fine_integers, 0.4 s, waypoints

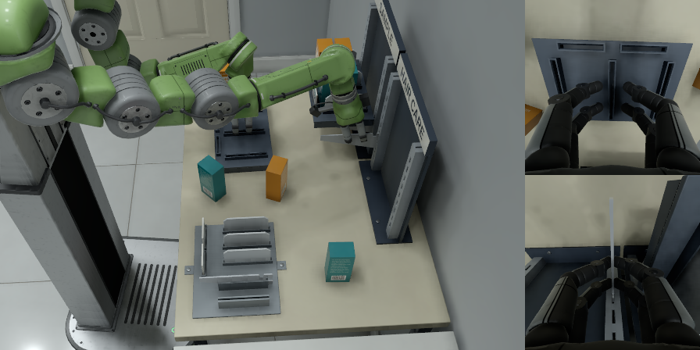R 663 128 135, 29 5 -96, -14 99 2, 0, tips 19 -6 145, 18 6 145, -18 6 146, -18 -6 146. L 358 222 63, 0 -1 -100, -16 99 0, 28, tips 18 22 147, 18 -22 147, -18 -22 147, -18 22 147. Base. Camera 501 -847 1158, -5 63 -78, 100 7 -1
66326,12820,13511,-1897,28424,512,0,1851,-564,14497,1842,637,14536,-1842,604,14587,-1842,-585,14563,35813,22219,6286,2456,-31266,76,2799,1842,2225,14663,1842,-2174,14675,-1842,-2173,14674,-1842,2177,14675,0,0,0

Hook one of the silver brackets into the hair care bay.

66420,12833,13020,-1902,28394,523,0,1842,2215,12615,1842,-3359,11441,-1842,-3689,11094,-1842,3610,11081,35825,22213,6289,2456,-31269,62,2810,1842,2221,14666,1842,-2196,14695,-1842,-2196,14695,-1842,2198,14695,20,5,1
